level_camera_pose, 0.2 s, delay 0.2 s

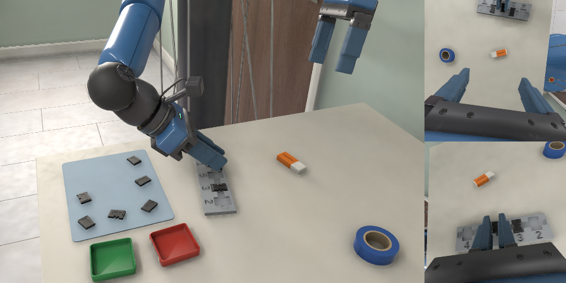R 24 424 601, 75 65 11, 15 0 -99, 16. L 220 265 684, -18 95 -26, -20 22 95, 94. Camera 465, 2 54 84, 100 -4 0
R506606400575565511515500401016 L555566421482595474480522595094

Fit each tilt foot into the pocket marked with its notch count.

R506607399574566511515499401014
